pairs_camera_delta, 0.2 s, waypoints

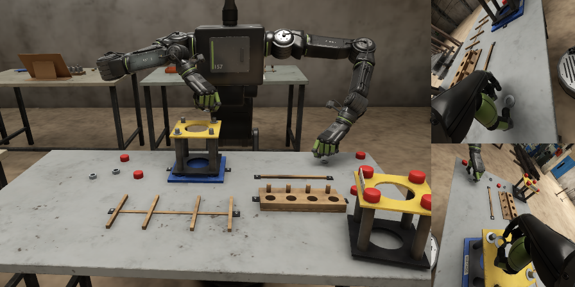R -30 -110 1173, 3 92 39, 80 21 -56, 12, tips 17 27 107, 18 65 109, 6 44 64, -10 43 57, -22 41 52. L 405 52 1232, 2 92 39, 88 -20 42, 25, tips 16 -19 107, 16 -75 107, 6 -44 74, -10 -40 66, -21 -39 59. Base. Camera 1359, -3 -92 -39

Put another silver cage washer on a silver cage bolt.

R: position x=-52 y=+1 z=+7 rotation rx=+0.1 ry=-7.7 rz=-2.9 grip=-12 thumb thumb_x=+0 thumb_y=+3 thumb_z=-2 index index_x=+1 index_y=-5 index_z=-2 middle middle_x=+0 middle_y=+0 middle_z=+1 ring ring_x=+0 ring_y=-1 ring_z=+0 little little_x=+1 little_y=+0 little_z=+0 | L: position x=+0 y=+0 z=+0 grip=+1 thumb thumb_x=+0 thumb_y=+0 thumb_z=+0 index index_x=+0 index_y=+0 index_z=+0 middle middle_x=+0 middle_y=+0 middle_z=+0 little little_x=+1 little_y=+1 little_z=-1
